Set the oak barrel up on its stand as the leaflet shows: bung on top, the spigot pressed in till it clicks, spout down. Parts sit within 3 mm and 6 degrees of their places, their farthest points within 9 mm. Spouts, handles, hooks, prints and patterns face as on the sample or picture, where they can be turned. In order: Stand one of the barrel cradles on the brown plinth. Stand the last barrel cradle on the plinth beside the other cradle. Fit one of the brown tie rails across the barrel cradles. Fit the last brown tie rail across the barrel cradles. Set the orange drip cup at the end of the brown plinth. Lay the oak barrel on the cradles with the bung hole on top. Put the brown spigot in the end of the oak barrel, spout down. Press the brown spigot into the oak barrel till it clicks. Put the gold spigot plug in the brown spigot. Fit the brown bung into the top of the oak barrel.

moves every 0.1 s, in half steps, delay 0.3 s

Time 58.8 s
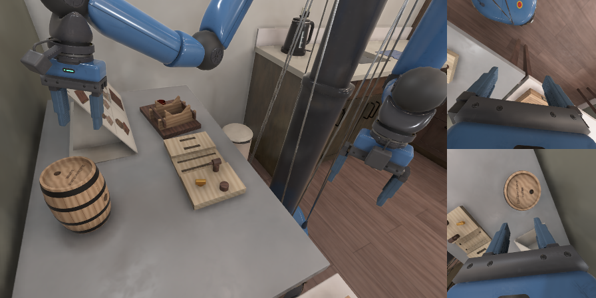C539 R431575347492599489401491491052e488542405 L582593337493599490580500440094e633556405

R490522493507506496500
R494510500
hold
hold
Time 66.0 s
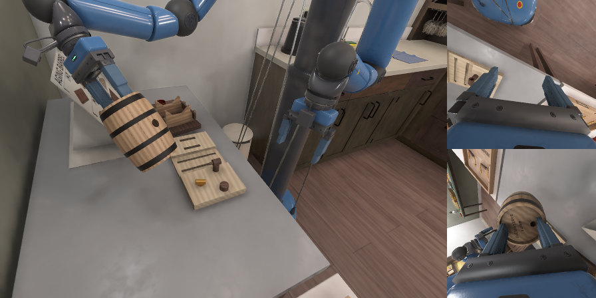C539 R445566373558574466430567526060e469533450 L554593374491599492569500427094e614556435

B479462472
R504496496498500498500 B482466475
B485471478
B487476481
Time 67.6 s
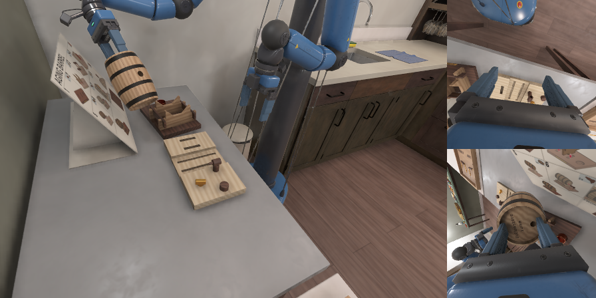C539 R425566433551574456436567538060e462533501 L532593416490599494555500416094e602556463

R502500498500500500500
hold
hold
hold
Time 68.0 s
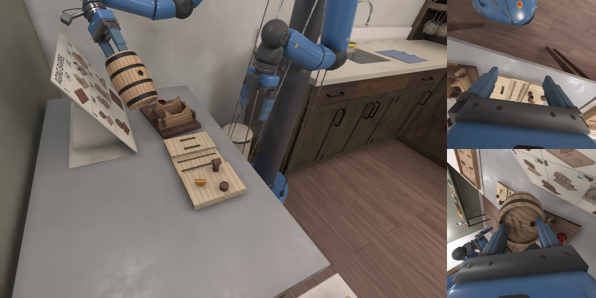C539 R425566433551574456436567538060e462533501 L532593416490599493555500416094e602556463

R500496504496500496500
R500498504496502494500
R502500506493504488500
R505500510489504485500
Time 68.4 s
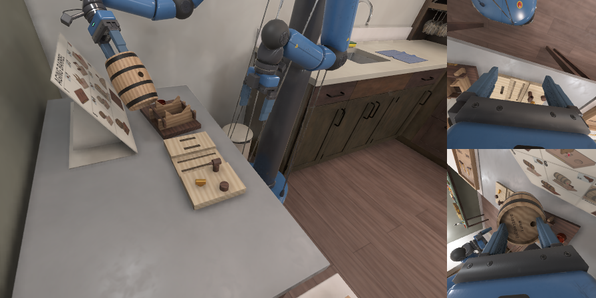C539 R425567433551574456436566538060e462533502 L532593417490599493555500416094e602556463

R507500518483504481500
R509500526481506477500
R516502533479508473500
R522502539474508471500
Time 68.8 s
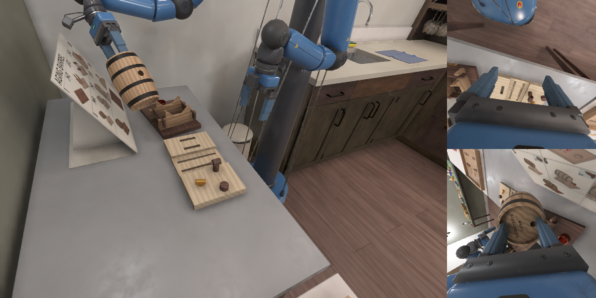C539 R425568435555567451442573536060e462535505 L532593416490599494555500416094e602556463

R530504542474508471500
R537510546474508471500
R545518548476510471500
R551526547477514473500
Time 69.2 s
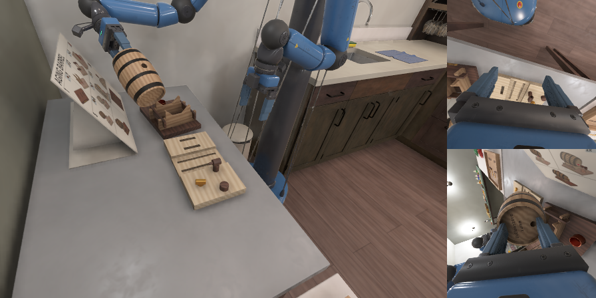C539 R429569442563546438460588525060e466541513 L532593417490599494555500416094e602556463

R554536543479516473500
R556544541481516475500
R550548533483512479500
R541550526487510481500
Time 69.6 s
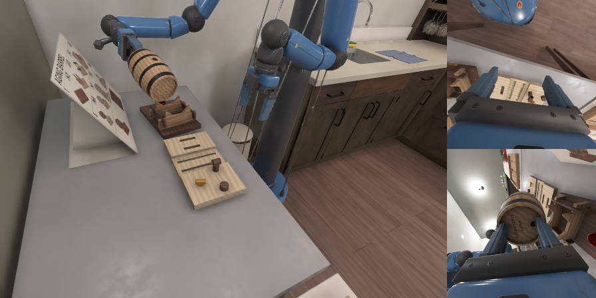C539 R439575452563522426480597512060e478551523 L532593416490599494555500416094e602556463

R531548516489506485500
R521544511493502488500
R508534504496498492500
R502524500496496496500
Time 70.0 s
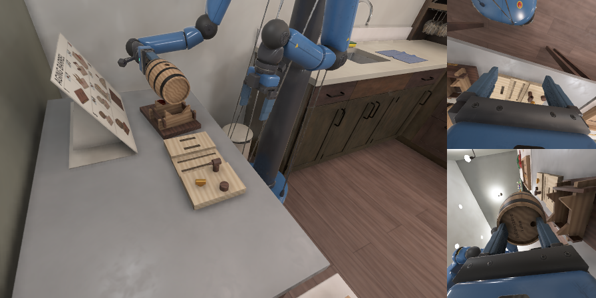C539 R449586459558505418496600503060e487556528 L532593417490599493555500416094e602556463

R502512500
R502504500498498498500
R502500500498498498500
hold
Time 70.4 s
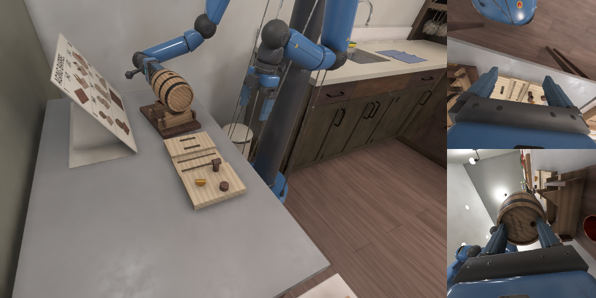C539 R450594460559501419499600501060e483554527 L532593416490599493555500416094e602556463

hold
hold
hold
hold
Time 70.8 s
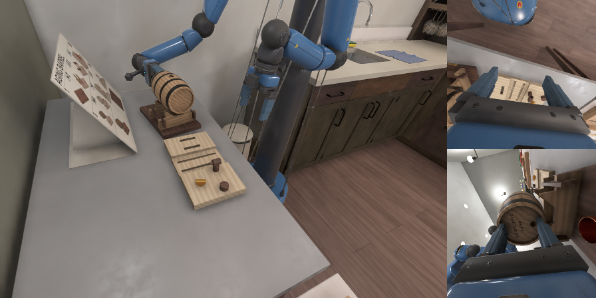C539 R450594460560502420499600502060e482554526 L532593416490599493555500416094e602556463

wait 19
R500498502
R500500502496498496500
R498504502
R498508502496498498500
R498508504496498498500
R500506502
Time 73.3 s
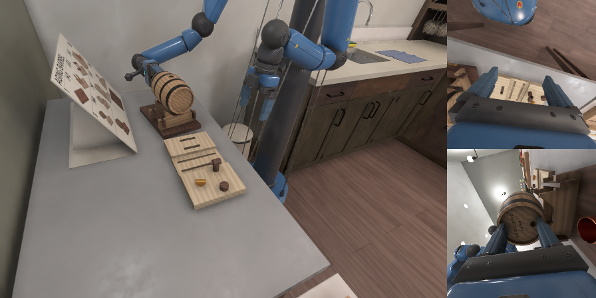C539 R450595460560501420499600501060e480553526 L532593417490599493555500416094e602556463

R502506502498498498500
R502506500
hold
R504504500
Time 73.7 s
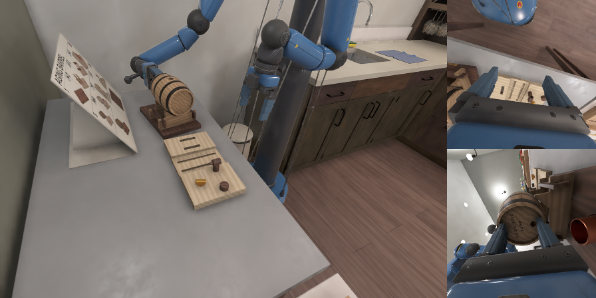C539 R450598460561501421499600501060e476550525 L532593416490599493555500416094e602556463

R504502500500500500500
hold
hold
R502502502
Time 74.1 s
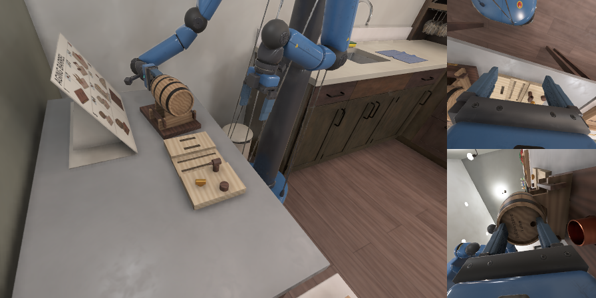C539 R449598460561500421500600500060e475550524 L532593417490599493555500416094e602556463

hold
hold
hold
R502502500502498500490
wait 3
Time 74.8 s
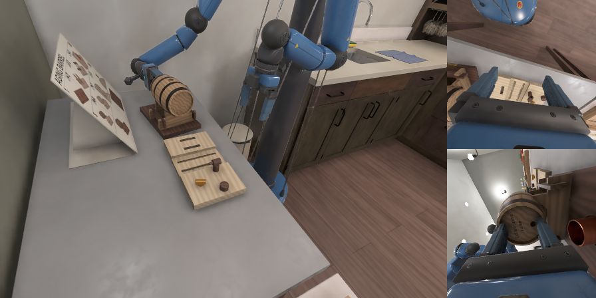C539 R449598460561500421500600500060e475550524 L532593417490599493555500416094e602556463

R500500502
R496500506
R491500513502500502500
R483498521504500504500
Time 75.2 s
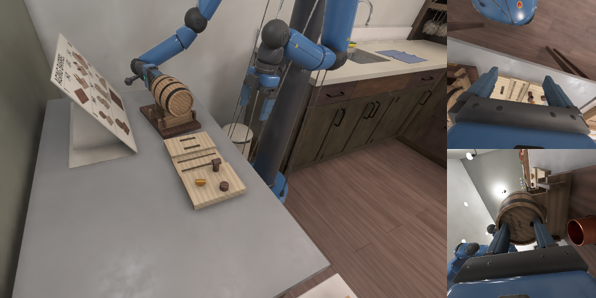C539 R450599460562501421500600501050e474550524 L532593417490599493555500416094e602556463

R477498527506500506500
R471496528507498512500
R465492526505496518497
R461488518503492524500
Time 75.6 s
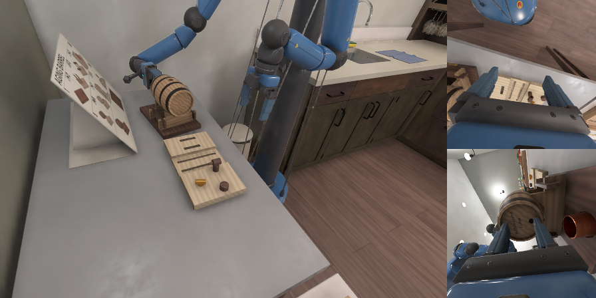C539 R446599465561505421497600503050e473549526 L532593417490599493555500416094e602556463

R458486510503488528500
R460486502504484532500
R462486496504484532500
R466486492506482532500
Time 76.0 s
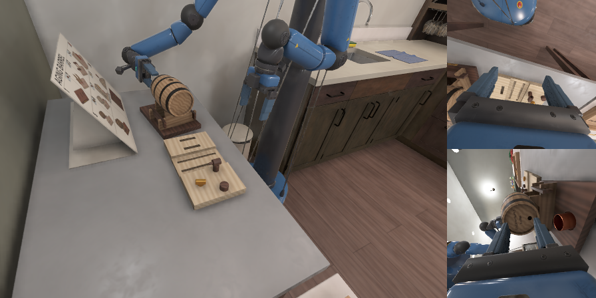C539 R438596469564518425480598506047e468546527 L532593417490599493555500416094e602556463

R469488488506482532500
R471488484506482532500
R475490479508482532500
R479492473508480530500
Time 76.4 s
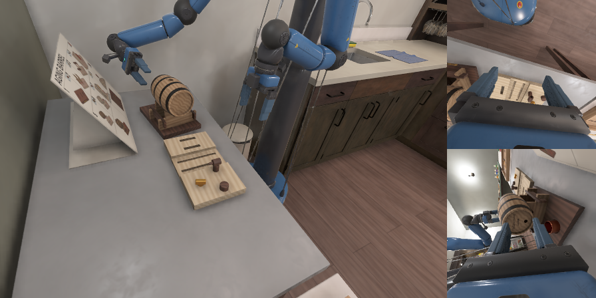C539 R430594467567536435456590505047e463541523 L532593417490599493555500416094e602556463

R482492469508480530500
R486492467508478530500
R490494462508478530500
R494494460506478530500
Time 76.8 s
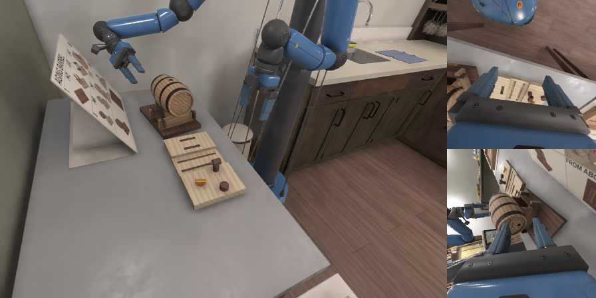C539 R425592462565555447436577501047e460538517 L532593417490599493555500416094e602556463

R498496458506478530500
R500496456507478528500
R502496456507478528500
R504498456505478528500
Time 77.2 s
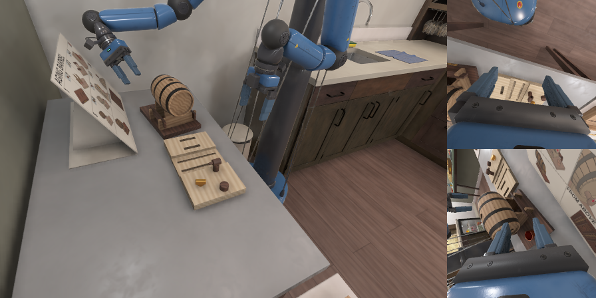C539 R423591453558571461421560492047e461536509 L532593417490599493555500416094e602556463

R506500458505476528500
R504498462505476528500
R502498468505478526500
R501498476503480522500
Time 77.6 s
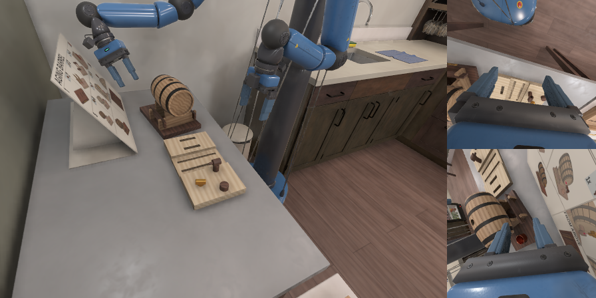C539 R424590443547584475412543480047e463534501 L532593417490599493555500416094e602556463

R499498486503482518500
R498500494503486514500
R498500498502492508500
hold
